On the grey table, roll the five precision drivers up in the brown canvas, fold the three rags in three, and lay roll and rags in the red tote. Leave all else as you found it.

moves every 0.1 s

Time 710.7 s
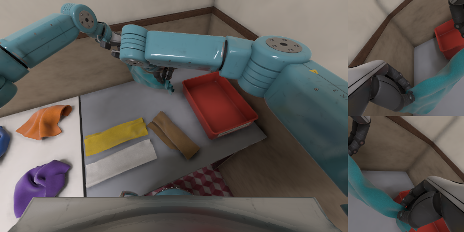C558 R492592347498600505555497583001t514540623i521556625m504557624e549544304 L457592375504600499439502421000t516458623i521444625m504446624e405548294 E500557

B497498422
B496499423
B496499425
B497499428
B498499433
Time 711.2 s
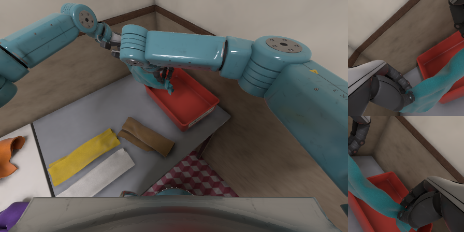C558 R492592347498600505555497583001t514540623i521555625m504557624e550545304 L457592375504600499439502421000t516458623i521444625m504446624e405548294 E500557

B498499440
B498499449
B498499458
B498499468
B499499478
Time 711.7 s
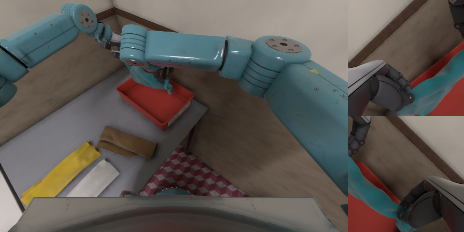C558 R492592347498600505555497583001t514540623i521555625m504557624e549545304 L457592375504600499439502421000t516458623i521444625m504446624e405548294 E500557

B500500489
hold
hold
hold
hold
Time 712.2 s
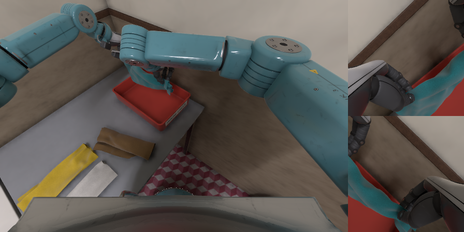C558 R492592347498600505555497583001t514540623i521555625m504557624e550544304 L457592375504600499439502421000t516458623i521444625m504446624e405548294 E500557

hold
hold
hold
hold
hold
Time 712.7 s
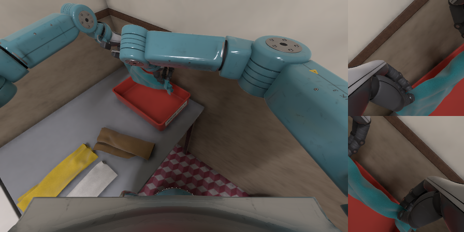C558 R492592347498600505555497583001t514540623i521555625m504557624e549544304 L457592375504600499439502421000t516458623i521444625m504446624e405548294 E500557

hold
hold
R502507502 L502504501
R504514503501501500500 L504509503501501499500
R505518504501502499500 L504512504501502499500
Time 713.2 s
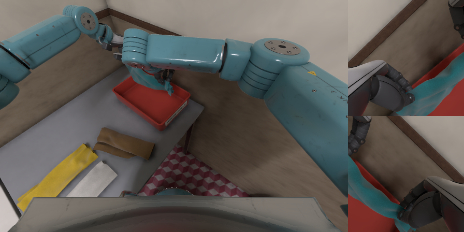C558 R493595348498600506556496583001t514540623i521555625m504557624e550546304 L458594375505600500439503421000t516458623i521444625m504446624e406549294 E500557

R504518504 L504512504501502499500
R503519504501502500500 L504513503501502499500
R503521504 L503514503501501499500
R503522504 L504516503501501499500
R503523504 L504517504
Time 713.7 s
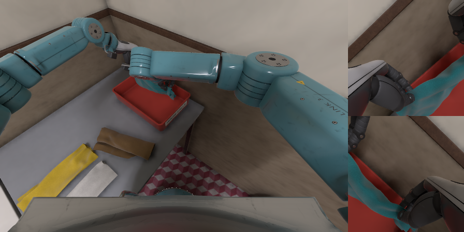C558 R494606350499600507558495581001t514540623i521555625m504557624e549552303 L460601377507600501436505423000t516458623i521444625m504446624e409553295 E500557

R503523504 L503517503
R501522503 L502516502
R499519501 L500516499
R499516500 L497514496
R499513499 L494512493
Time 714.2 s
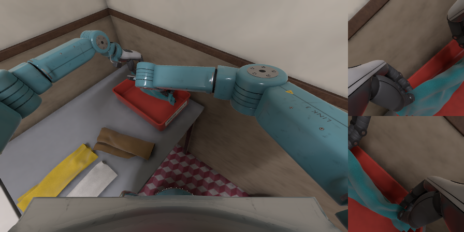C558 R495616351499600507558495581001t514540623i521555625m504557624e548558301 L460610377507600501436505423000t516458623i521444625m504446624e410558295 E500557

R499511498e497510497 L492512491
R498510498e496510496 L492511489
R498510498e496507497 L492511489
R498509498 L493510490
R498509497 L493510491
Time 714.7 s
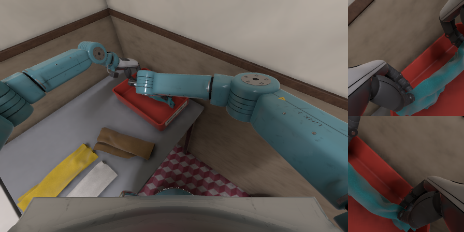C558 R494622350499600507558495581001t514540623i521555625m504557624e547562300 L456616372507600501436506423000t516458623i521444625m504446624e405561290 E500557

R498508497 L493510491
R497507496 L493510492
R496506496 L494510492
R496507496 L494509492
R496507495 L494509492
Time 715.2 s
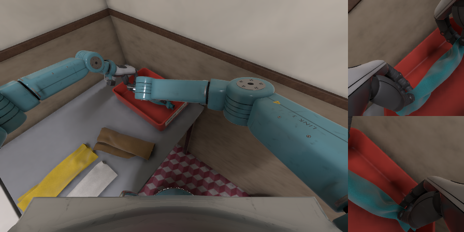C558 R493626349499600507558495581001t514540623i521555625m504557624e545564298 L453621368507600501436505423000t516458623i521444625m504446624e401563287 E500557

R496507494 L493509492
R495506493500500499500e495510495 L494509492e493500495
R494506492e495511494 L494508493
R494506492 L495508495
R495506493 L497508497
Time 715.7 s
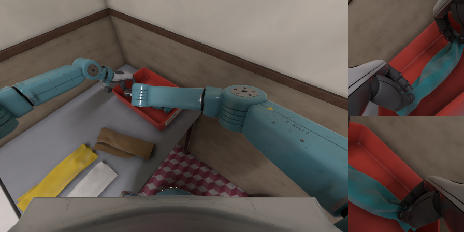C558 R490629345500600507558495581001t514540623i521555625m504557624e543568296 L450625364507600501436505423000t516458623i521444625m504446624e397564284 E500557

R495506493 L498509499
R495505493 L499510500
R495505493 L500509501
R496505493 L501508502
R496504494 L502508502
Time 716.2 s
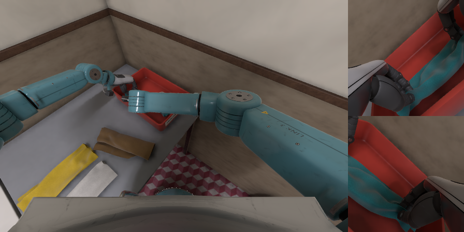C558 R487632341500600507558494581001t514540623i521555625m504557624e541570294 L449630364507600501436505423000t516458623i521444625m504446624e399566284 E500557

R496503495 L502507502
R497503495 L502506503
R498502496 L502506503
R499501498
R499501499
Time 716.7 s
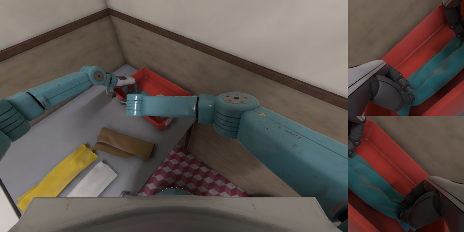C558 R486633339500600507558495581001t514540623i521555625m504557624e540571294 L450633365507600501436505423000t516458623i521444625m504446624e401568285 E500557

hold
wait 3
Rt502506498i500495498 Lt500496499
R499500499t502501499i500498499m501500500 L499500499t499500500i500502500m500498501
R499499498t501494501i500505500m500504501 Lt499508501i500496500m500493501
R499499498t501494501m500503501 L498499499t499508501m500494501
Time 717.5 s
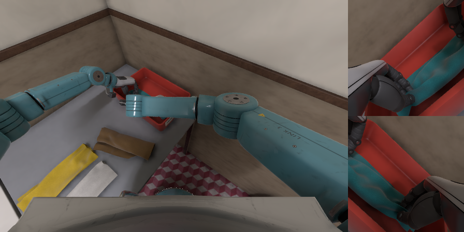C558 R485633338500600507558495581003t515539623i521556625m504558624e539571293 L450633365507600501436505423001t515459623i521444625m504444625e401568284 E500557

R499497499t500489501i500509501m500507501 L499497499t500512502i500492501m500492501
R499496499t500492501 L499496498t500508501i500494501
R498493498t500495500i500504500 L499494497
R498491497t500499500i500501500m500501500 L498491497
R498489497 L498488498
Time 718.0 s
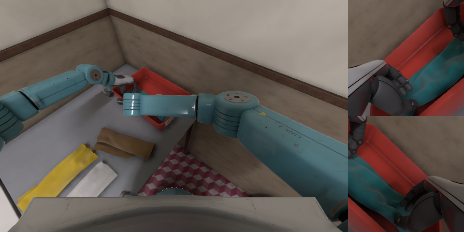C558 R484630337500600507558495581020t515529624i521565625m504565625e540570294 L449630364507600501436506423020t515471625i521436626m504436626e399566283 E500557

R499487498 L498487498
R500486500 L500486500
R501485502 L501485502
R502486503 L502486503
R503488504 L503489503
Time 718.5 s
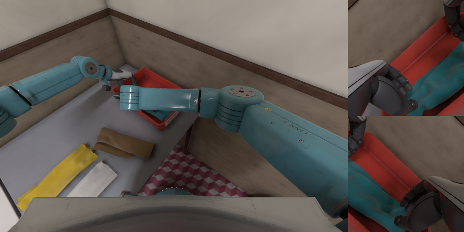C558 R485623337500600507558495581020t515529624i521565625m504565625e541567296 L449623364507600501436505423020t515471625i521436626m504436626e397563283 E500557

R503493503 L502493502
R501498501
hold
hold
R500502500 L500503501
R500505500499500501500 L500505501499500501500
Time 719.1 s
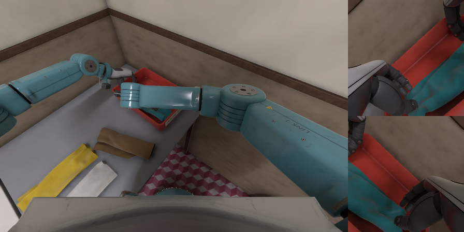C558 R485622338500600507558495581020t515529624i521565625m504565625e541567296 L450622365507600501436505423020t515471625i521436626m504436626e397563284 E500557

R499507501 L501507501
R500509501499500500500 L501508501499500501500
R500510501498500500500 L501511501499500501500
R500511501e498501499 L500511501500500502500
R500511501499500501500 L500512501
